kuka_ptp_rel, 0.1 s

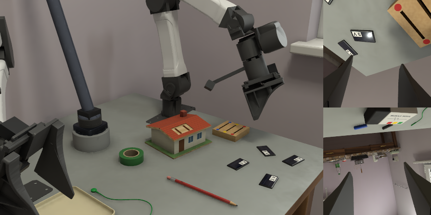R joints -36 -50 151 32 45 -33, 282 -333 119, 84 27 -47, -31 95 0, 75. L joints 0 -12 126 38 87 28, 350 271 82, 45 -6 -89, -40 88 -26, 68. Camera 670 -586 448, -55 75 -37, 81 59 -1

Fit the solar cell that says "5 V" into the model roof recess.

L: PTP_REL {A1 4.43, A2 4.40, A3 -3.03, A4 1.84, A5 6.43, A6 7.54}
